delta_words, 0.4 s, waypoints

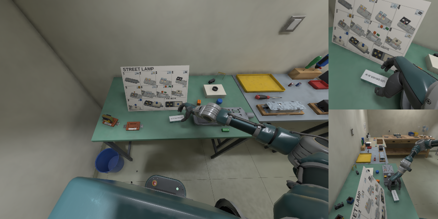R 108 595 370, -42 91 -5, -12 0 99, 59, tips 15 10 124, 24 84 126, 6 84 125, -10 40 66, -21 39 59. Base. Camera 1511, 0 82 57, 100 0 0

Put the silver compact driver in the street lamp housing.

R left 22 down 40 tipaway 1 open 1t500500500i500500500m500500500r500500501l500500500 B500500500
